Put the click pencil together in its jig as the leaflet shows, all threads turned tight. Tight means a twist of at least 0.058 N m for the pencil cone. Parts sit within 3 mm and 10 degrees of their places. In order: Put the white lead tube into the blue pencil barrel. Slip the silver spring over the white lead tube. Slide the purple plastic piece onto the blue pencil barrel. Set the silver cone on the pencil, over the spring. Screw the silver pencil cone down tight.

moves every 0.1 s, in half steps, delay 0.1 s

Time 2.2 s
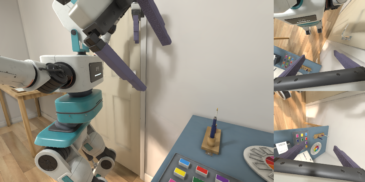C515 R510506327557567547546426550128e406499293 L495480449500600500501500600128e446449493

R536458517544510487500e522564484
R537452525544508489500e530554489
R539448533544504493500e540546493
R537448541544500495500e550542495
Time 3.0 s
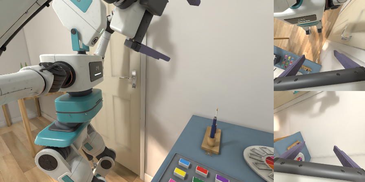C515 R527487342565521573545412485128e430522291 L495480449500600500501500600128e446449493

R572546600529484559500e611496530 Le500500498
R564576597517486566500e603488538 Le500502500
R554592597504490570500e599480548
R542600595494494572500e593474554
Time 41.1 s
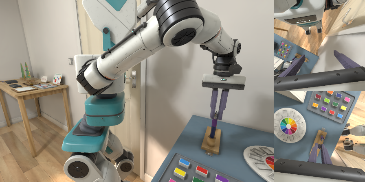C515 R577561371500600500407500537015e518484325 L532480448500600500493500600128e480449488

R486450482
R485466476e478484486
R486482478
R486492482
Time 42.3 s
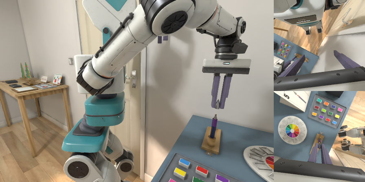C515 R572548364500600500407500537015e512479320 L532480448500600500493500600128e480449488

R500538500
R500536500
R500526500
R498518500
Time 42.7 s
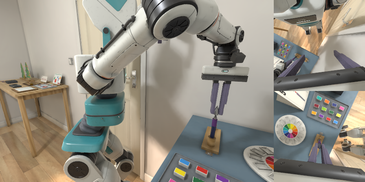C515 R572555364500600500407500537015e513481319 L532480448500600500493500600128e480449488

R500514500
hold
R500502500
hold
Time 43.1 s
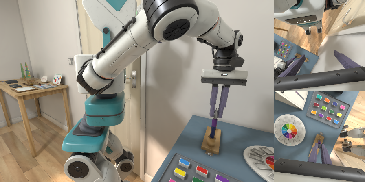C515 R572558364500600500407500537015e513482319 L532480448500600500493500600128e480449488

hold
R500500500500456500500
R500500500500412500500
R500500500500398500500
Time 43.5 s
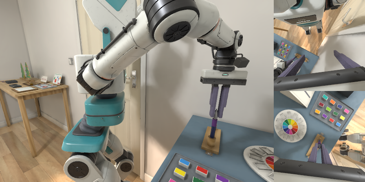C515 R572558364500600500401500514015e513483318 L532480448500600500493500600128e480449488

R500500500500398500500e502512494
R500500500500398500500
R500498500500398500500
R500500500500398500500
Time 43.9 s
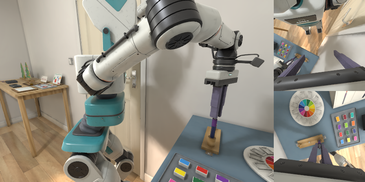C515 R572557364500600500420500440015e514486317 L532480448500600500493500600128e480449488

R500500500500398500500
R500500500500398500500e504510496
R500500500500398500500
R500500500500398500500
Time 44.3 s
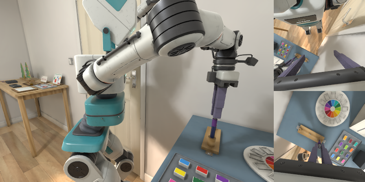C515 R572557364500600500486500401015e515490315 L532480448500600500493500600128e480449488

R500502500500398500500
R500500500500398500500e502510498
R500500500500396502500
R500498500500396500500
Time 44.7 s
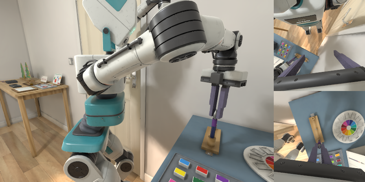C515 R572558364500600500561500421015e516493314 L532480448500600500493500600128e480449488

R500500500500398500500
R500500500500398500500e502506498
R500500500500398500500
R500500500500398500500
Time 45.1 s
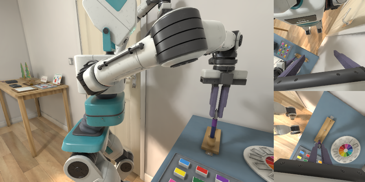C515 R572557364500600500599500488015e517495314 L532480448500600500493500600128e480449488

R500502500500398502500
R500500500500398502500e502506500
R500500500500396500500
R500500500500396498500
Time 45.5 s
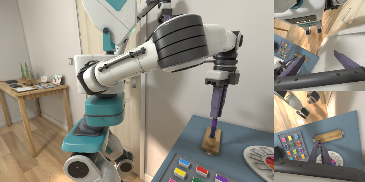C515 R572558364500600500579500562015e517498314 L532480448500600500493500600128e480449488

R500500500500398500500
R500500500500398500500e502504500
R500500500500398500500
R500500500500398500500
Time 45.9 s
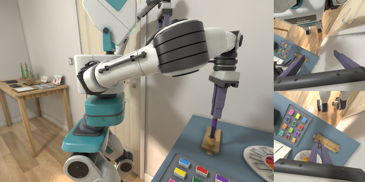C515 R572558364500600500511500599015e518499313 L532480448500600500493500600128e480449488

R500500500500404500500
R500500500498442500500
R500500500498480500500
hold
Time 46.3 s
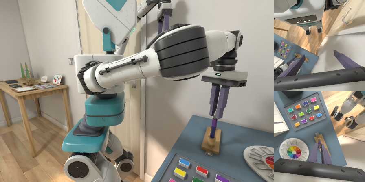C515 R572557364500600500457500590015e518501313 L532480448500600500493500600128e480449488

hold
R500500500502508500500
R500502500502538500500
R500502500500572500500
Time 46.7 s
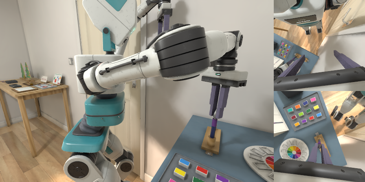C515 R572557364500600500462500593015e518501313 L532480448500600500493500600128e480449488

R500502500500588500500
R500502500500590500500
R500502500500588500500
R500502500500588500500
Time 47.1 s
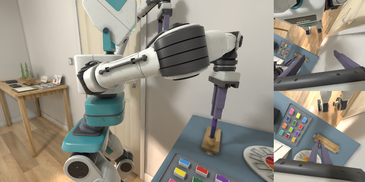C515 R572558364500600500527500596015e518501313 L532480448500600500493500600128e480449488

R500502500500590500500
R500504500500590500500
R500504500500590500500
R500502500500590500500
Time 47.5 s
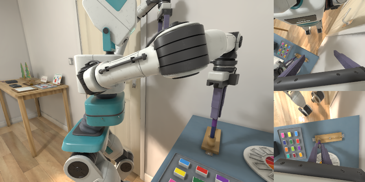C515 R572558364500600500587500549015e518500313 L532480448500600500493500600128e480449488

R500504500500590500500
R500504500500590500500
R500504500500588500500
R500504500500588500500
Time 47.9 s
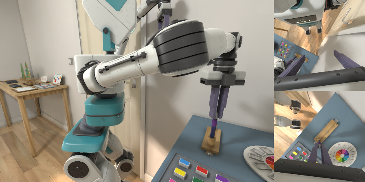C515 R572558364500600500600500491015e518500313 L532480448500600500493500600128e480449488

R500504500500590500500
R500504500500590500500
R500504500500590500500
R500502500500590500500
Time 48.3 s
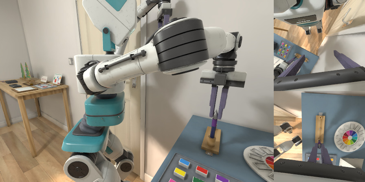C515 R572558364500600500571500430015e518499313 L532480448500600500493500600128e480449488

R500502500500590500500
R500504500500590500500
R500504500500590500500
R500504500500588500500
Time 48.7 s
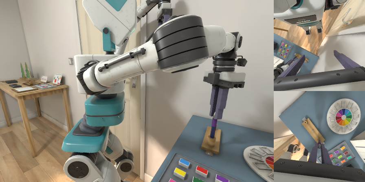C515 R572558364500600500510500400015e518498313 L532480448500600500493500600128e480449488

R500504500500588500500
R500502500500590500500
R500502500500590500500
R500502500500590500500
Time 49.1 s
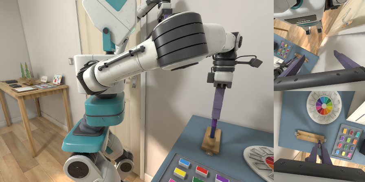C515 R572558364500600500444500417015e517497314 L532480448500600500493500600128e480449488

R500504500500590500500
R500504500500590500500
R500502500500590500500
R500504500500588500500
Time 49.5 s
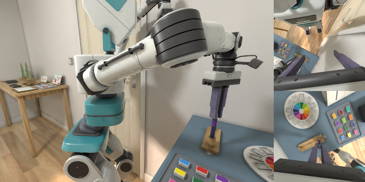C515 R572558364500600500402500480015e517495314 L532480448500600500493500600128e480449488

R500502500500588500500
R500502500500590500500
R500502500500590500500
R500504500500572500500
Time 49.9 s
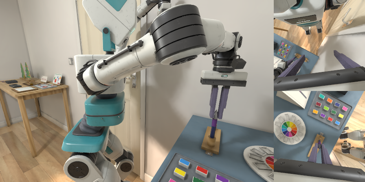C515 R572558364500600500408500539015e516494314 L532480448500600500493500600128e480449488

R500504500500536500500
hold
hold
R500502500500498500510
R500500500500488500507
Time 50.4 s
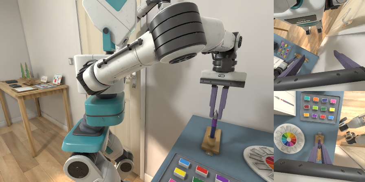C515 R572558364500600500421500561015e516493314 L532480448500600500493500600128e480449488

R500500500500452500500
R500500500500416500500
R500500500500400500500e502506498
R500498500500398500500
